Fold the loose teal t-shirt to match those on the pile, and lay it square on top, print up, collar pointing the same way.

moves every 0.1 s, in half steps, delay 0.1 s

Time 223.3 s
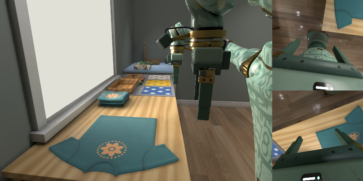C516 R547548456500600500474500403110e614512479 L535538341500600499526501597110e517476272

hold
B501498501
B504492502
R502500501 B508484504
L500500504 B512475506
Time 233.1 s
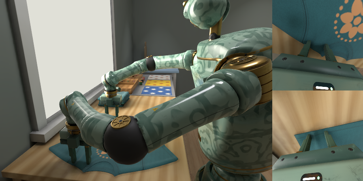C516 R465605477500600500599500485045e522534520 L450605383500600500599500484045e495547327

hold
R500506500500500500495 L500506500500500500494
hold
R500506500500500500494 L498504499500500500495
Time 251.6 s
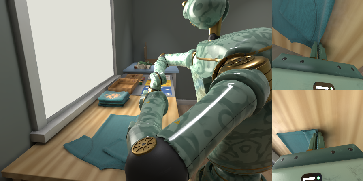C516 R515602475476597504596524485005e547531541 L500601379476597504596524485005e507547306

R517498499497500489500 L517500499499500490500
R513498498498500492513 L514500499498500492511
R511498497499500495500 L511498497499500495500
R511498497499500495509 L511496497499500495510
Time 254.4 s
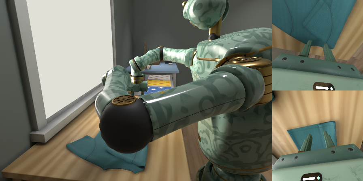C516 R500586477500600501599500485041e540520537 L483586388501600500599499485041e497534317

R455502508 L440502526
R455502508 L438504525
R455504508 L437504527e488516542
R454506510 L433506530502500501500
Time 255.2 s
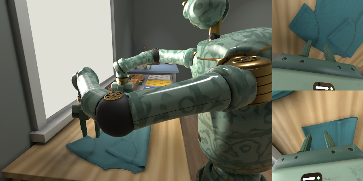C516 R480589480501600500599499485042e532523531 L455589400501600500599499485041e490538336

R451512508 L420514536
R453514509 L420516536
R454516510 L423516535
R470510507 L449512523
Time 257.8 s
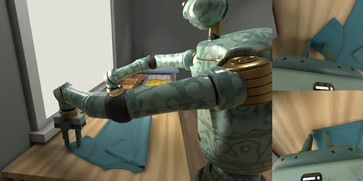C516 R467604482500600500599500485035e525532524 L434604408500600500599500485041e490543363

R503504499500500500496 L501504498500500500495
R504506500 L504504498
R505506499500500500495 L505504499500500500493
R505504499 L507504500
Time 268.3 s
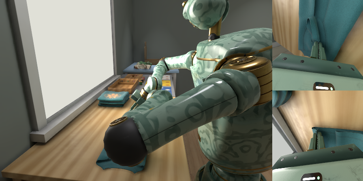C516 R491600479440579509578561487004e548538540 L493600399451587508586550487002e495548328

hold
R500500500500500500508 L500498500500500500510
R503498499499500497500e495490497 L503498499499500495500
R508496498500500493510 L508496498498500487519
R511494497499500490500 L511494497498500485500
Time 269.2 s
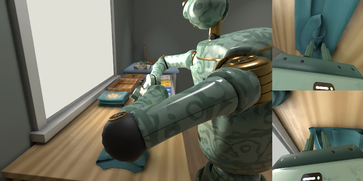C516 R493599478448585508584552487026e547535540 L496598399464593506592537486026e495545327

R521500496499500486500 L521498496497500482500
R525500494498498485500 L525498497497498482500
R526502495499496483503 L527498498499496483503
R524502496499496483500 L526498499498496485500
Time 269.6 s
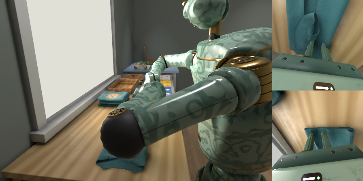C516 R498599478458590507590543487026e547533540 L501598398476597503596525486026e494543327

R518500497498496485500 L521496501498496487500e498502503
R509496496499494486500 L517492503501494491500
R504492498501492487500 L513488506501492494500
R499484497501488487500 L513482510502488497500
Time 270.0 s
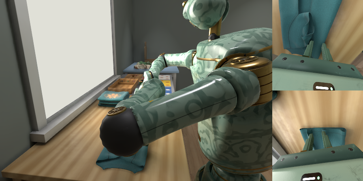C516 R501599477468595505594532491029e546532540 L505597399484599503598517490029e494543328

R499476497501486487504 L513476513502484497504
R496468495503482488500 L514468515502482497500
R491464495504478486500 L513464517502478497506
R487458494504476486500 L513458522504476498500
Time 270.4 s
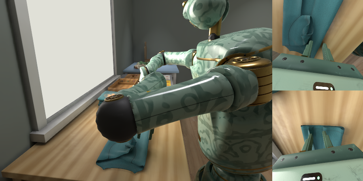C516 R500593476476597504597524503033e544528540 L507591402485599502599514502035e491538332

R484452495505474489505 L512454523504474498503
R481448496503472490500 L512450526504472498500
R480448495503472490500 L511452525504472498500
R486466496502482492500 L507468516503482499500
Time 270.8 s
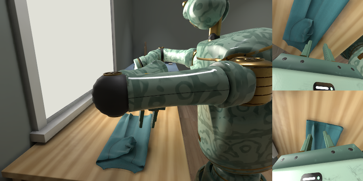C516 R497583475484599502596515522038e541522538 L509582407486599502597513522038e489527339

hold
L502498501
L502498501500500500500
hold
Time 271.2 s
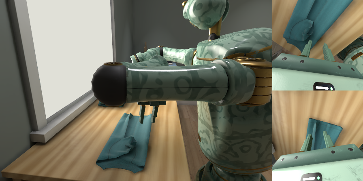C516 R495580475486599502595512528038e539520536 L510579408486599502595513528038e488523341

R500500500502498501500 L500500500
R494500494500494500500 L497502505500494500500
R488502488500488500500 L495502511502488501500e498506511
R483502485500482500500 L494504517502482501500
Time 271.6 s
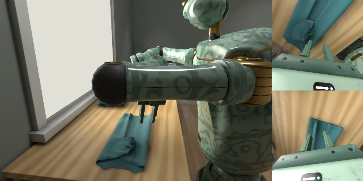C516 R494581474486599502594512531038e539520536 L509579409486599502594513531038e488522342

R481504481500478500500 L492506521502480501500
R478504478499476497500 L490506524502476501500
R475506476499474497500 L491506527503472502500
R472506473501470498500 L489506530503470502500
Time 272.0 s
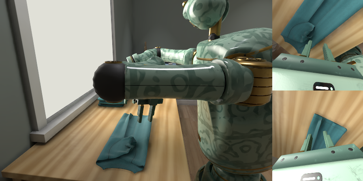C516 R490582470487599500588511545038e535521533 L507581414485599501588513546038e488522347

R471506471500466500500 L488506532504468500500
R468506469498466499500 L486508534504466500500
R466506468499464497500 L485508536505466503500e501502533
R466506468499464497500 L485508536505464503500
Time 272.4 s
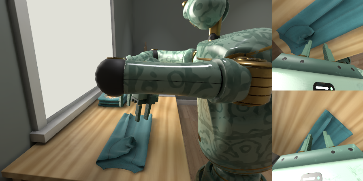C516 R483583463489599497575510565038e529524528 L504582421484599499574513566038e488521353

R466506468501462498500 L485510536503464502500
R468508469500464500500 L485508536503464502500
R467508466498464499500 L487508537505464503500
R468506469499466497500 L488508535506466501500
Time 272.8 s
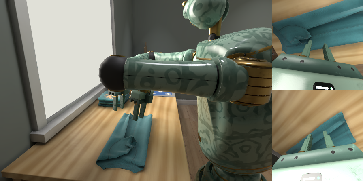C516 R476585457492600494555509583038e522527521 L501585428482598497554512583038e488520361

R469506470501466498500 L488508532504468500500
R473506472500468500500 L489506530503470502500
R474506473498470499500 L490506529503472502497e507504530
R476502478498474499500 L490506524503476502497e506506525
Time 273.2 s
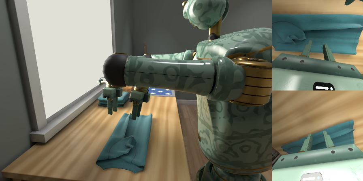C516 R470587450496600493533508594038e517530513 L498586435482598495533511594038e489519369

R477502479500478500500 L491506523503478502500e505504522
R483504482500482500500 L493504519503482502500
R487502487500486500500 L495502516502484501500
R494500491500492500500
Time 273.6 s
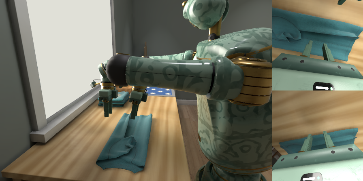C516 R465588446498600492518509598038e514532507 L495588440481598494518509598035e490520373

hold
L500498500
hold
B500499500
B498494500
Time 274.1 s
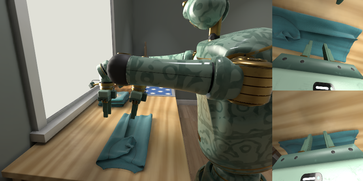C516 R465588445498600492515508598038e513533505 L495588440482598494515509598035e491520375

B494485500
B490474500
B486465500
B483458501
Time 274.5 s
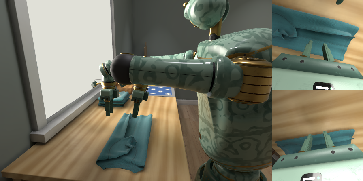C516 R468588451499600492515508598038e517533511 L498588446482598494516509598035e494520380

B482455501
B482454500
B483456500
B485462501
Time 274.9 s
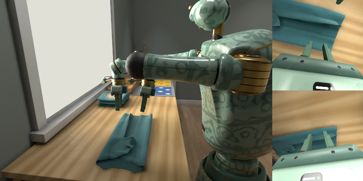C516 R478588468498600492515508598038e526533528 L508588463482598494515509598035e504520397

B488470500
B492480500
B497491500
hold
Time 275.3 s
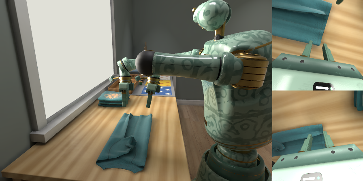C516 R485588480498600491515509598038e533533540 L515588475481598494515509598035e511520409

hold
hold
hold
R501510498 L500510500
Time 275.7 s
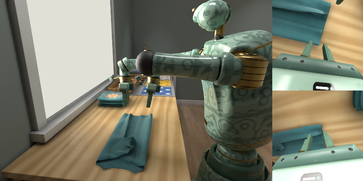C516 R485588480498600492515509598038e533533540 L515588476482598494515509598035e511520410

R501522498 L499522497
R503532499 L501532498
R504538500 L500538500
R504542500 L500542500
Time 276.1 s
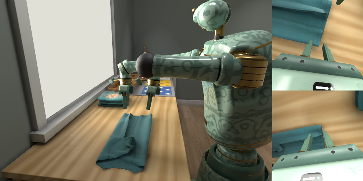C516 R485592480499600492515509598038e534535540 L515592475482598494515509598035e511523410

R503542499 L498542499
R503534499 L498536499
R503526499 L501526498
R503514499 L503514499
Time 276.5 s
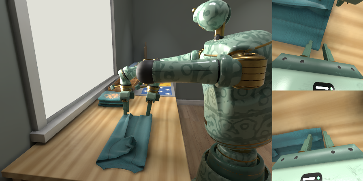C516 R485601480499600492515509598038e534541540 L515601475482598494515509598035e511529410

hold
hold
hold
R500500500 L500500500
R500504500 L500502500
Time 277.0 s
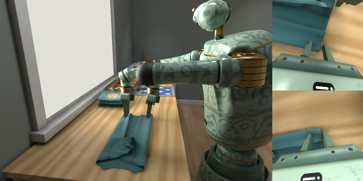C516 R486603480498600492515509598038e535542539 L515603475482598494515509598035e511530410

R501506498 L500504500
R501504498 L500504500
R501504498500500500495 L499504497500500500496
R500504496 L500504496
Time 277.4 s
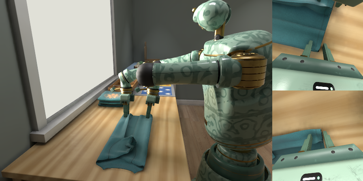C516 R485604480498600492515509598038e535543539 L515604475482598494515509598035e511531410

R501504494500500500492 L499504495502500501495
R501502494 L499502495
R500504496500500500494 L500502493500500500494
R499504495 L500504493
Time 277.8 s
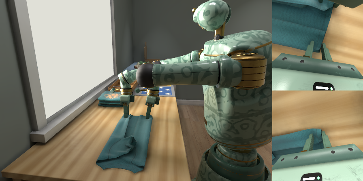C516 R485605479499600492515509598022e534543538 L514604474481598495515508598020e511531409

R499504495500500500496 L499506495500500500497
R500504493 L499504495
R500504493500500500494 L499504495500500500494
R500504493 L499504495
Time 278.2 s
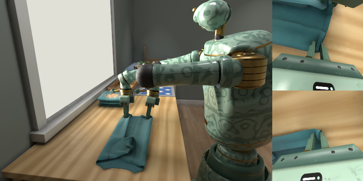C516 R485605478499600491515509598013e534544537 L514605473481598494515509598012e511532408

R500504496500500500497 L499504495500500500497
R500504496 L500504493
R500504496500500500496 L499504495500500500497
R499504495 L499504495
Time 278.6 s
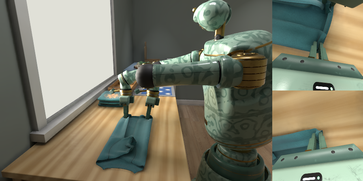C516 R485605477498600491515509598007e534544536 L514605472481598494515509598006e511532407

R500504496
hold
hold
L499504497500500500490
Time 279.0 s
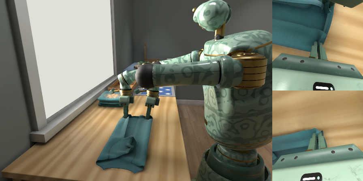C516 R485605476498600491515509598007e533544536 L514605472481598495516508598005e510532407

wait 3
R501506498
L500506500
hold
hold
R500504500
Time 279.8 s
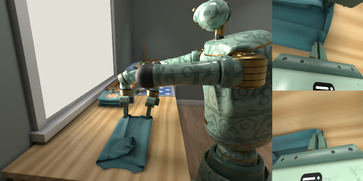C516 R485605476498600491515509598007e533544536 L514605472481598494516509598005e511532407

L499504497
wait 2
L500504500
hold
R503506499
L500506500
hold
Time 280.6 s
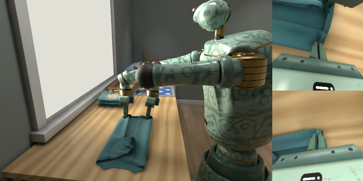C516 R485605476498600491515509598007e533544536 L514605471481598494516509598004e510531407

hold
R500504500 L500504500
hold
R501506498
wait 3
R502504501 L500506500
hold
R500506500
L500504500
hold
hold
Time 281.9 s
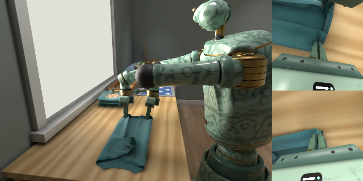C516 R485605476498600491515509598007e533544536 L514605471481598494516509598005e511531407

hold
L500506500
hold
hold
L500504500
hold
hold
hold
L500506500
hold
hold
hold
L500504500
hold
hold
hold
L500506500
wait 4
R501492498503500499500 L499492497
R500478496 L500480496503500499500
R500468493505500499500 L500470493505500499500
R501462491505500499500 L500462493505500499500
R499458490505500499500 L501458491507500497500
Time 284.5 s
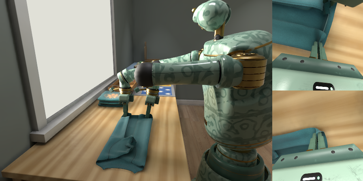C516 R485601475499600493515507599005e532541535 L514601471482598496516507599004e510529405

R499456490508500498500 L500458488507500497500
R499454486510500499500 L499456486508500498500
R499452483510500499500 L499454483510500499500
R499452483511500497500 L499454483510498499500
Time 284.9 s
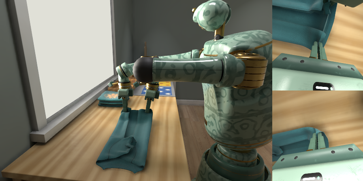C516 R485592473500600499515501599005e530534531 L513593468483599501516501599004e509524399

R498454480511500497500 L498454480511500497500
R497456477511500497500 L496454479511500497500
R497458477511500497500 L497458477511500497500
R498460480511500497500 L498462480511500497500
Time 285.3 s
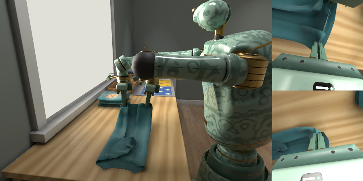C516 R484583469501600507515493599005e527526523 L513583464484598510515493599004e508519389

R497464482510500499500 L497466482510500499500
R498478487507500500500 L498480487505500499500
L500492496
hold
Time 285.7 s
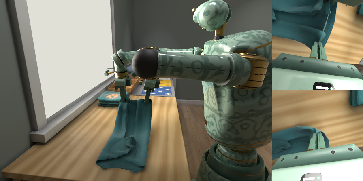C516 R483576465502599514515486598005e526520516 L512576460485598516515486598004e509517381

hold
hold
hold
B500502500
B500511500
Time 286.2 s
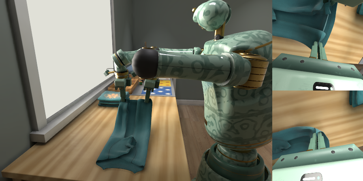C516 R483576465502599514515486598005e526520516 L512576461486598516515486598004e509517381

B500523500
B500534500
B500544500
L500498500502500501500 B500553500
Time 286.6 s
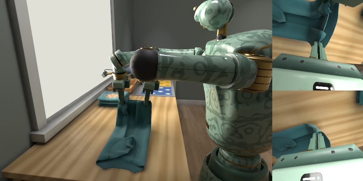C516 R482576454502599514515486598005e525520507 L511576450486598516515486598004e507517373

L501498498 B500559500
B500562500
B500563500
B500562500
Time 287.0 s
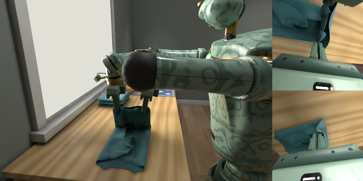C516 R478576430502599514515486598005e521520483 L507576425485598516515486598004e504517349

B500557500
B500551500
B500542500
B500531500
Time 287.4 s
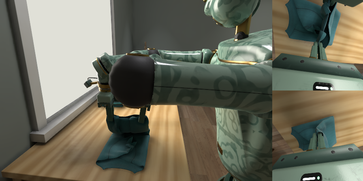C516 R475576407503599514515486598005e518520460 L504576402485598517515486598004e500517325

B500519500
hold
hold
hold
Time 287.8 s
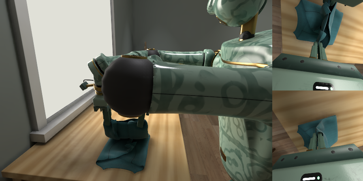C516 R474576400503599514515486598005e516520451 L503576395485598517515486598004e499517316

hold
hold
hold
hold
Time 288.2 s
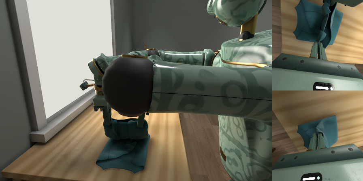C516 R474576400502599514515486598005e516520451 L503576396485598516515486598004e499517316

hold
hold
R500504496503500499500 L500504496503500499500
R500508488505500499500 L500508488505500499500
R500514484507500500500 L499514483508500498500
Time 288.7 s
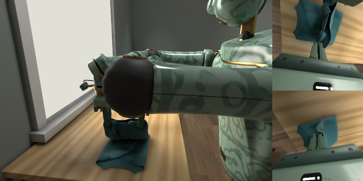C516 R474577400503599515515485598005e516521450 L503577395485597517515485598004e499517315

R500518481510500499500 L500520481510500499500
R498524480512500500500 L498524480512500500500
R497526477513500498500 L497526477513500498500
R499530478513500498500 L497530477513500498500
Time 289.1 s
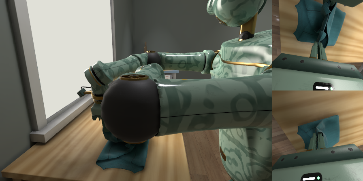C516 R473581396504597522515477596005e516522442 L502581391486596525515477596004e500523308

R499532478513500498500 L498532480513500498500
R498534480513500498500 L499534483513500498500
R499534483513500498500 L499534483513500498500
R499534486512500500500 L499534483513500498500
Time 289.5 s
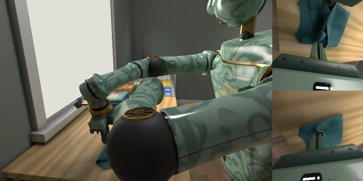C516 R473589391506595532515468594005e517527431 L502589387488593533515468594004e503532298

R498530487509500501500 L499532486510500499500
R499526490507500500500 L499526490507500500500
R500522493505500499500 L500520493505500499500
L500512496
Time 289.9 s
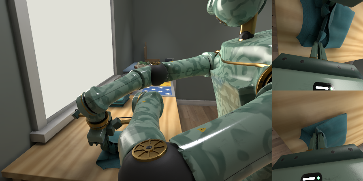C516 R473595389506592537515462591005e519532421 L502595384489591540515462591004e506539291

R501502498502498501500
hold
hold
hold
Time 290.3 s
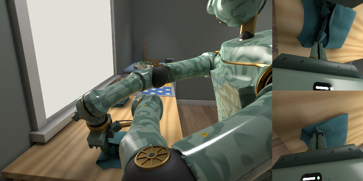C516 R473596389506592539514461591005e520533418 L502596384489591540514461591004e507541290

hold
hold
R501500498
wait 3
R501504498 L499506497
